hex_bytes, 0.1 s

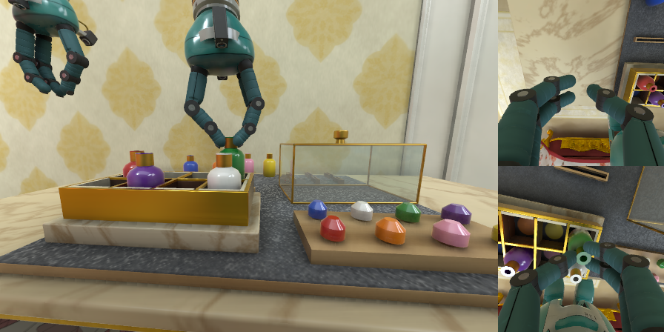R -29 -9 240, 8 100 0, 98 -8 18, 7, tips 0 -13 145, 12 11 146, -12 12 146. L -341 -102 315, 1 100 0, 100 0 -10, 13, tips 0 16 146, 12 -14 147, -12 -14 147. Base. Head 5 8. Camera 918, 0 14 99, 100 0 0

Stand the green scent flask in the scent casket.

7FD7FB84B7FC80C801FF3800800800800800800800800800800800800800800800E5B800800800800800800800800800800800800800800
